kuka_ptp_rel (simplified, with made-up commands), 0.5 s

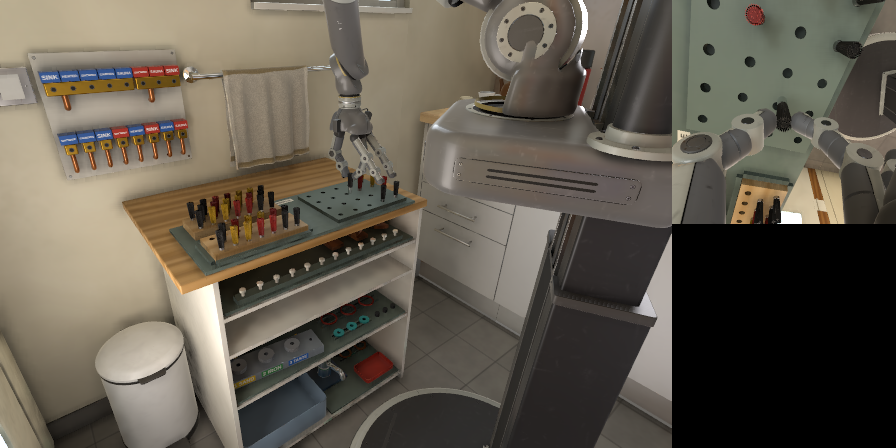R joints 9 54 -38 106 36 47 106, 453 -330 114, -5 1 -100, -97 25 5, 12, tips 0 -19 176, 30 115 164, 0 16 178, -30 116 164. Torso joints 869. Base. Camera 63 660 485, 36 -82 -45, -91 -40 1

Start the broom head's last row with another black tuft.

PTP_REL {A1 -14.19, A2 -0.12, A3 -1.97, A4 1.18, A5 1.86, A6 2.01, A7 15.01}
GRIP(0.0)
SET_index({index_x 0.0, index_y -3.9, index_z 2.0})
SET_ring({ring_x 0.0, ring_y -6.6, ring_z 4.3})
